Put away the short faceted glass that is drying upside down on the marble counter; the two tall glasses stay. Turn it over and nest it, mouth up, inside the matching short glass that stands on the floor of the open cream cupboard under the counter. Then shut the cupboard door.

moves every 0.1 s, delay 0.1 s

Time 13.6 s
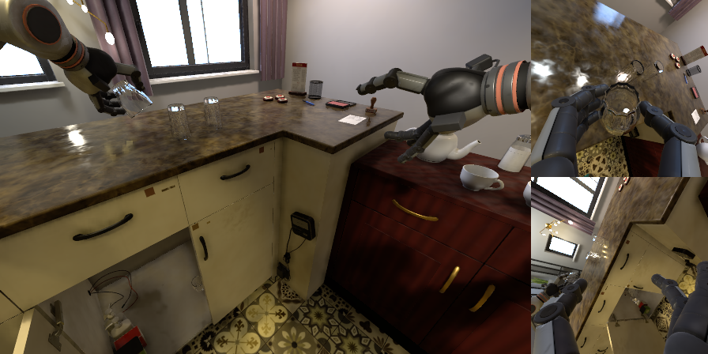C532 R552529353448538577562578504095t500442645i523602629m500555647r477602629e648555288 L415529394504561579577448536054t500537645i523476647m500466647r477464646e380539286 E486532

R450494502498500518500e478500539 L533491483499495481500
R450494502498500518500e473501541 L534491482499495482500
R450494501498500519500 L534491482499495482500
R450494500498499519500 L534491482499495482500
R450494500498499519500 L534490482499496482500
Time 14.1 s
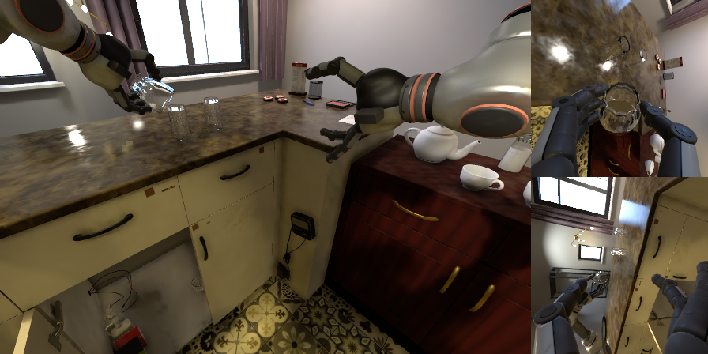C532 R524526354438521575532595499095t500442645i523602629m500555647r477602629e634555310 L433524384517558580551426543054t500537645i523476647m500466647r477464646e380540287 E486532

R450494500498500519500 L533490482500496482500
R449495500498500518500 L533491483499495482500
R450495500498500518500 L533491483499495482500
R457495500499500516500e456507526 L529492485499496484500
R465496500499500513500e463507519 L524494487500497487500
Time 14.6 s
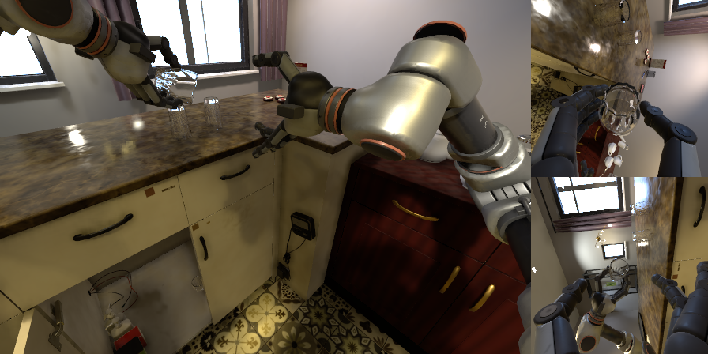C532 R496522354433502574498600495095t500442645i523602629m500555647r477602629e610558330 L452519375528551581519414548054t500537645i523476647m500466647r477464646e383540289 E486532

R474497500499500510500e471507514 L518495490500498490500
R482499500499500507500e479507509 L513496493500498493500
R490499500500500504500e489504505 L508497496500499496500
R495499500500500502500e495501503 L504499498
hold
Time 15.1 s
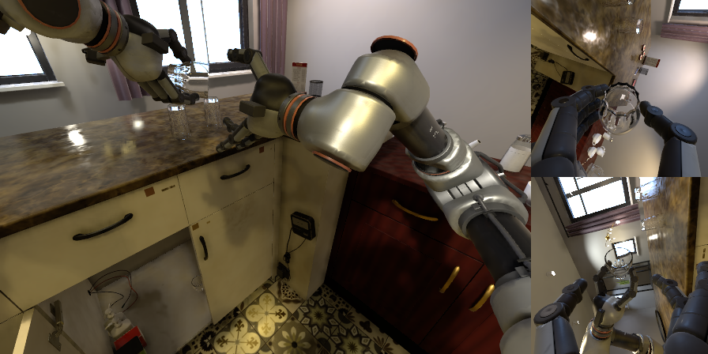C532 R485520354433494574483598494095t500442645i523602629m500555647r477602629e595560337 L460516371532547582505413548054t500537645i523476647m500466647r477464646e385541291 E486532

hold
L500499500
hold
R500500501t500502500m500498500
R495500505500501500500t500504500m500496500
R488499511m500496500
R481498517500501500500t500504500m500495500
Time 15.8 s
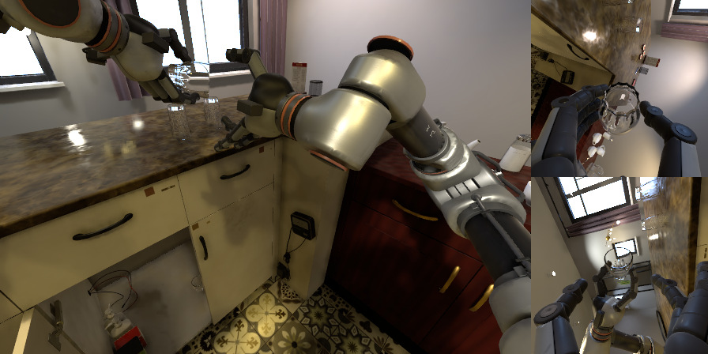C532 R484520355434494574483598494093t500444645i523602629m500554647r477602629e594560337 L460516371532547582505413548054t500537645i523476647m500466647r477464646e385541291 E486532

R477498522500501500500m500495500
R476498525t500503500m500495500
R478497525500501501500m500495500
R482498520t500503500m500495500e486498504
R487499515500500500500t500504500m500495500
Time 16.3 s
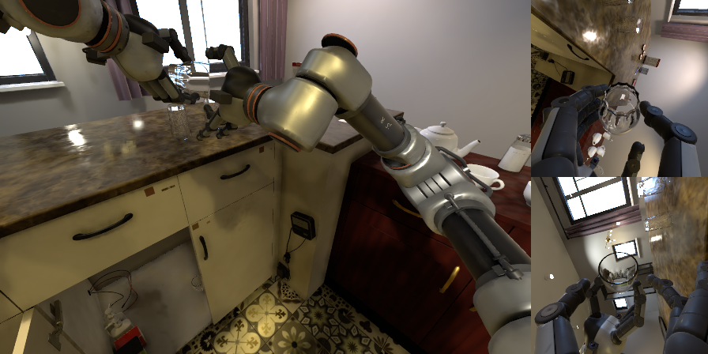C532 R473519367435494576483598494082t500448645i523602629m500547647r477602629e583561340 L460516371532547582505413548054t500537645i523476647m500466647r477464646e385541291 E486532

R492499510t500504500m500495500
R495500506t500504500m500495500
R497500503t500504500m500495500
Rt500504500m500495500
Rt500504500m500495500
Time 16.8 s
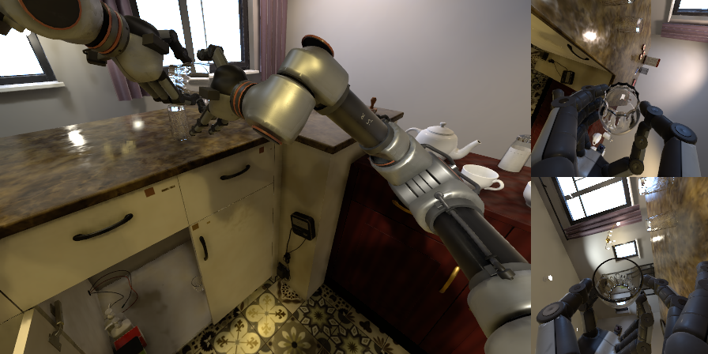C532 R468519372435494576483598494070t500452645i523602629m500540647r477602629e579561341 L460517371532547582505413548054t500537645i523476647m500466647r477464646e385541290 E486532

Rm500495500
Rt500504500m500500499
Rt500504500m500501500
Rt500500499m500499500
Rt500505499i500499502m500488498r500499502
Rt500512498i500497503m500477495r500497503
Rt500518498i500494505m500471493r500494505
Ri500494505r500494505
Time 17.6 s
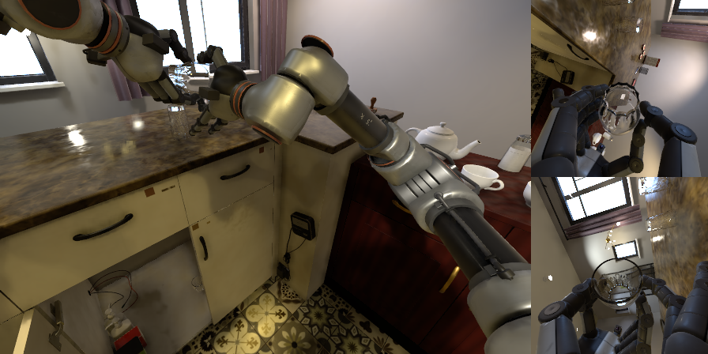C532 R468519372435494576483598493061t500457645i523602630m500536646r477602630e579561341 L460516371532547582505412548054t500537645i523476647m500466647r477464646e385541291 E486532

Rt500519498i500494505m500472493r500494505
Ri500494505r500494505
Rt500518497i500493505r500493505
Ri500493504m500471492r500493504 Lt500488498i500507498m500507499r500506499
Ri500494504r500494504 Lt500496500i500502500m500502500r500502500
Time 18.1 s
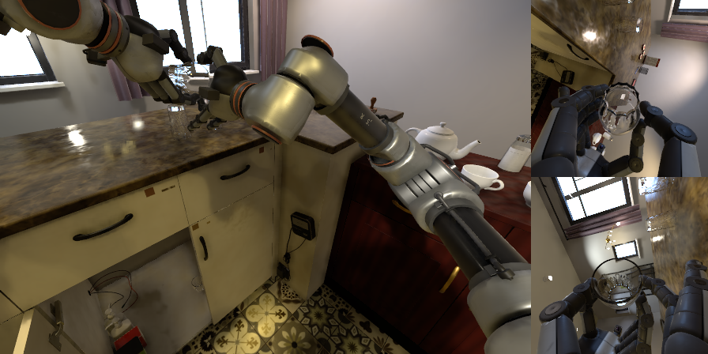C532 R468519372435494576483598493060t500458645i523593637m500536646r477593637e579561341 L460516371532547582505412548054t500537645i523476647m500466647r477464646e385541291 E486532

Ri500493504r500493504 Lt500501500i500499500m500499500r500499500
Ri500493504r500493504 Lt500501500i500499500m500499500r500499500
Lt500502500i500498500m500498500r500498500
Lt500502500i500498500m500498500r500498500
Ri500497501r500497501 Lt500506500i500493500m500495500r500494500
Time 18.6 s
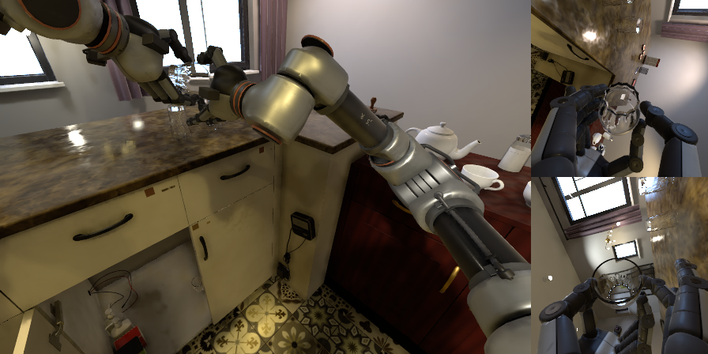C532 R468519372435494576483598493060t500458645i523582643m500536646r477582643e579561341 L460516371532547582505412548057t500539645i523474647m500464647r477462646e385541291 E486532

Lt500511500i500483499m500489500r500489500
Lt500513500i500477499m500487500r500487500
Ri500498501m500471493r500498501 Lt500509500i500482499r500492500
Lt500504500m500495500r500497500
hold
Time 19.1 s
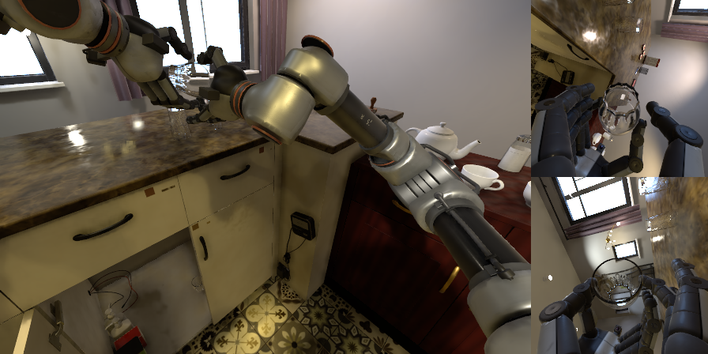C532 R468519372435494576483598494060t500458645i523579644m500536646r477579644e579561341 L460516371532547582505413548081t500550645i523454647m500452647r477450647e385541291 E486532

L499500499r500501500
L495497495
R501500500 L490494490
R507500501 L483490483
R514502502 L477487478
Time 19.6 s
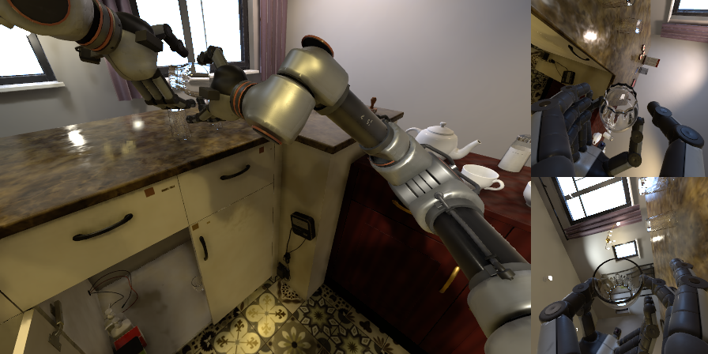C532 R468519372435494576483598494060t500459645i523578645m500536647r477578645e580561341 L458515369532547582505412548083t500551645i523450646m500450647r477450647e383540289 E486532

R522507503500500499500 L473489472502504503500
R529512503499501496500 L471494469504507507500
R533521500497502492500 L476503473506510509500
R534529496496503488500e536496488 L482510480507512511500
R535534495495504485500 L488514485507513512500
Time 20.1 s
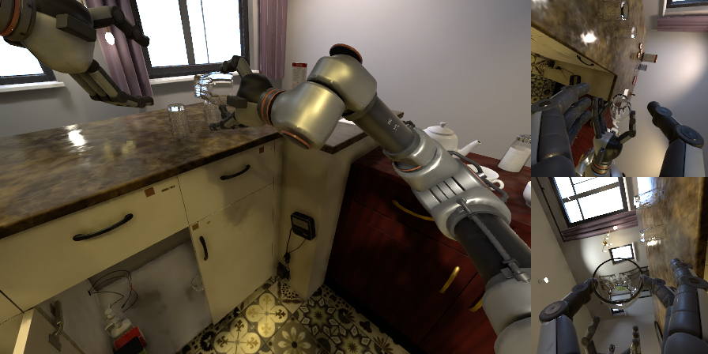C532 R481525373436499577489599492060t500459645i523578645m500536647r477578645e593563337 L444512354535545582517411542083t500551645i523450646m500450647r477450647e371543279 E486532

R535535495495504484500 L490515487507513511500
R534536495495504484500 L491516487507513511500
R533536495495504484500 L491517487507513511500
R533536494494504484500 L491516488507513511500
R533536494494504484500 L490516488508513511500
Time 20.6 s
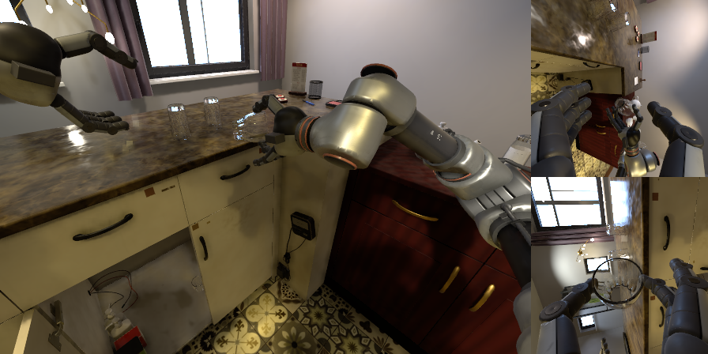C532 R502546370446525580519597483060t500459645i523578645m500536647r477578645e612562328 L438521346546542578546414519083t500551645i523450646m500450647r477450647e360555268 E486532

R533536495494504484500 L491516488508513511500
R533536494495504484500 L491516488507513511500
R534536494495505484500e519498486 L491515488507513512500
R534536494494505484500e517499487 L491515488507513512500
R533536495494504484500e516500487 L491515487507513511500e492513484
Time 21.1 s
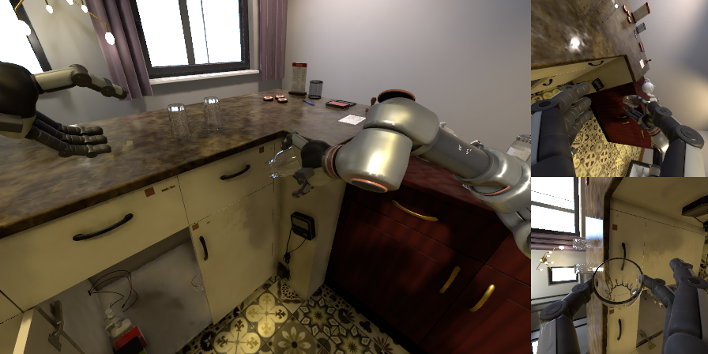C532 R519565367461544581543586473060t500459645i523578645m500536647r477578645e622562322 L434528340554542573564424496083t500551645i523450646m500450647r477450647e356563261 E486532

R533536495495504484500 L491516487508513511500e491512481
R533536494495504484500 L491516488508513511500e493511483
R533536494494504485500 L491516488507512511500e495511486
R533536495494505485500 L491515488507512511500e496513488
R533537495495505484500 L491516488507513511500e496511487
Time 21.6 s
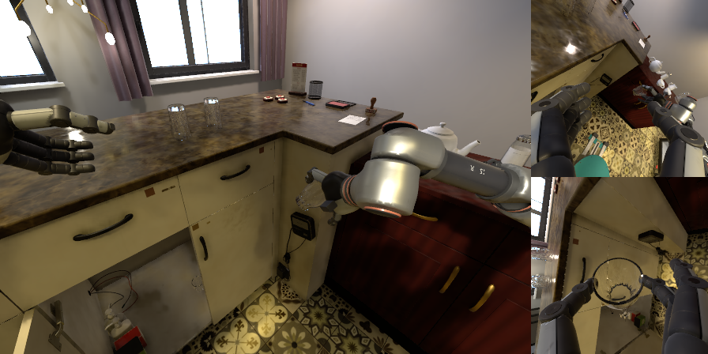C532 R538585364482560578563568462060t500459645i523578645m500536647r477578645e630563314 L429537333561544565575441470083t500551645i523450646m500450647r477450647e352569252 E486532

R532536494495504484500 L491516488507513511500e496509487
R532536494495504484500 L491515488507513512500
R533537494495505484500 L491515487508513512500
R533536495495505484500 L491515488508513511500
R532536494495504484500 L491516488507513511500
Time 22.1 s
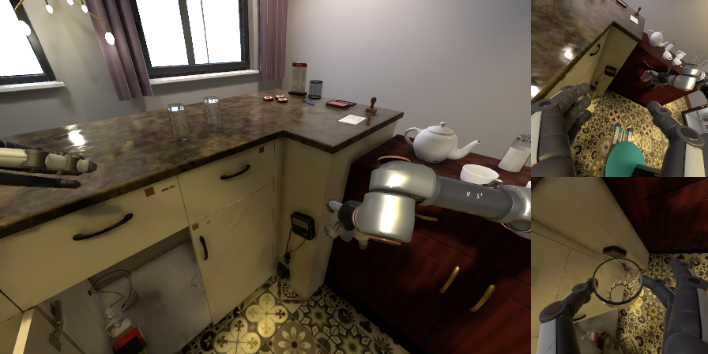C532 R556605361508569572576543451060t500459645i523578645m500536647r477578645e634566309 L424545325566550557575464444083t500551645i523450646m500450647r477450647e350574245 E486532

R533537494495504484500 L491516488507512511500
R533537494495504485500 L492515488507512511500
R532536494495505485500 L492514488507512511500
R528532495495504486500 L493513489506511510500
R522526496496503489500 L494511491505510509500
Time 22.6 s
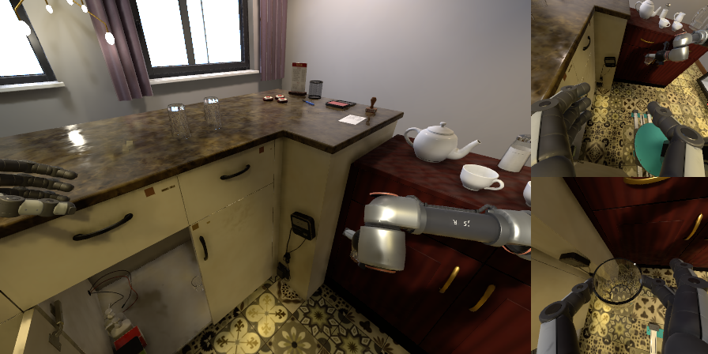C532 R575625358533569564581515443060t500459645i523578645m500536647r477578645e636571306 L419554319567556549565488425083t500551645i523450646m500450647r477450647e348578239 E486532

R517519497497502492500t500517498m500470492 L495508494504507506500
R512513498498502494500 L497506496502505504500
R506507499 L498503497
L499501499
hold
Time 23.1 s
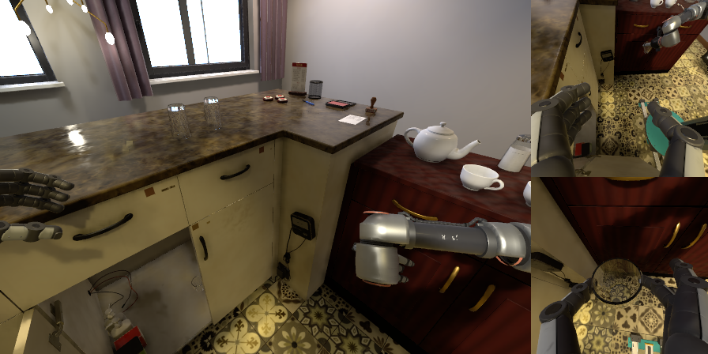C532 R584635357545566560579500439060t500458645i523578645m500535647r477578645e636574305 L417558315567560544556499417083t500551645i523450646m500450647r477450647e348579236 E486532

hold
hold
hold
B499501505
L500500500501500501500 B498503514
B497506524
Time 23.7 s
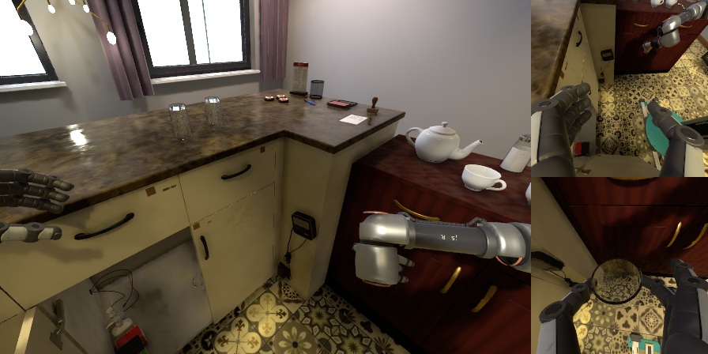C532 R583635357545566560579500439060t500458645i523578645m500535647r477578645e636574305 L417558315567560544556499417083t500551645i523450646m500450647r477450647e348579237 E486532

B496508533
B495510542
B495512550
B494514558
B493516565
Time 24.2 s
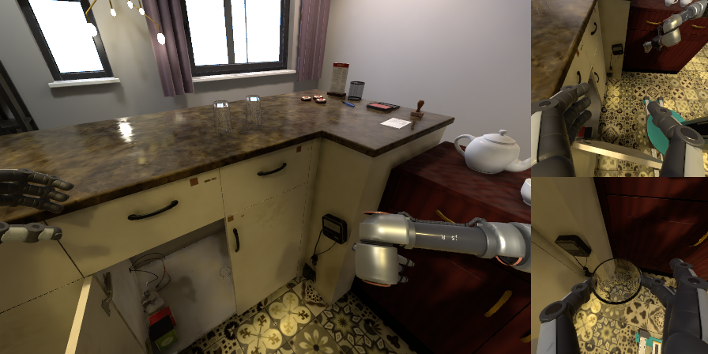C532 R583635357545566560579500439060t500458645i523578645m500535647r477578645e639574303 L417558315566560545556500417083t500551645i523450646m500450647r477450647e349579240 E486532

B494519570
B495520574
B496521577
B497522580
B498523581
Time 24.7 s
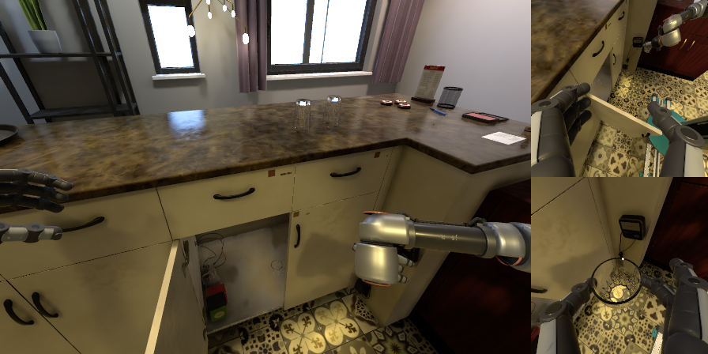C532 R583635357545566559579500439060t500458645i523578645m500535647r477578645e640574302 L417558315566560545556500417083t500551645i523450646m500450647r477450647e350579241 E486532

B499523580
B501522578
B503521576
B503520572
B503518567
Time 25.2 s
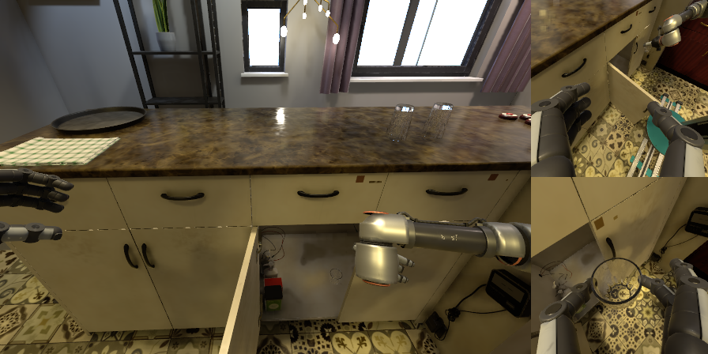C532 R583635357545566559579500439060t500457645i523578645m500535647r477578645e640574302 L417558315566560545556500417083t500551645i523450646m500450647r477450647e350578240 E486532

B504515560
B505513553
B504511545
B503509537
B503506528
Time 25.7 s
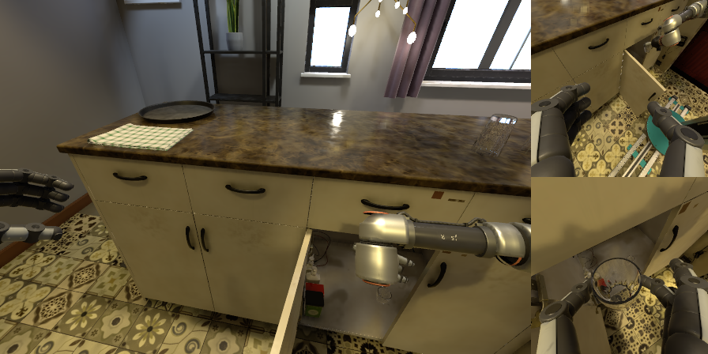C532 R584635357545566559579500439060t500457645i523578645m500535647r477578645e638574303 L417558315566560545556500417083t500551645i523450646m500450647r477450647e349578238 E486532

B502504518
B501502508
hold
hold
hold
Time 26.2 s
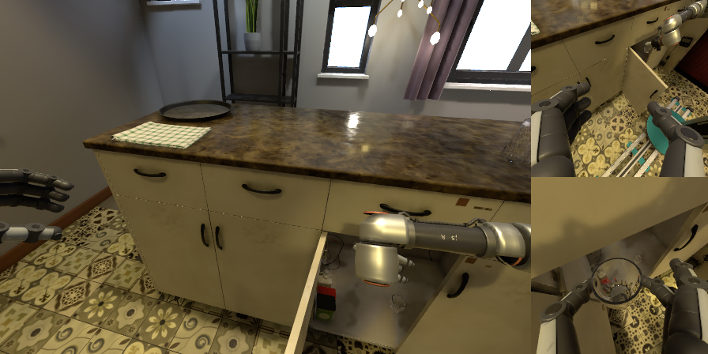C532 R584635357545566560579500439060t500457645i523578645m500535647r477578645e636574306 L417558315566560545556500417083t500551645i523450646m500450647r477450647e348579236 E486532

hold
hold
R500501500 L500501500
R500504500e500504500 L500504500e500504500
R500507500e500508500 L500507500e500508500
R500510500e500511500 L500511500e500511501
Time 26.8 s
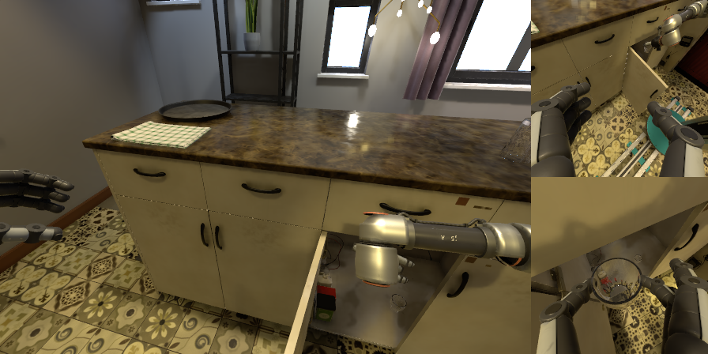C532 R583635357545566560579500439060t500457645i523578645m500535647r477578645e636574306 L417558315566560545556500417083t500551645i523450646m500450647r477450647e348578236 E486532

R500513500e500513500 L500513500e500514500
R500516500e500517500 L500516500e500517500
R500519500e500520500 L500520500e500520500
R500522500e500522500 L500523500e500522499
R500524500e499522500 L500525500e500522498
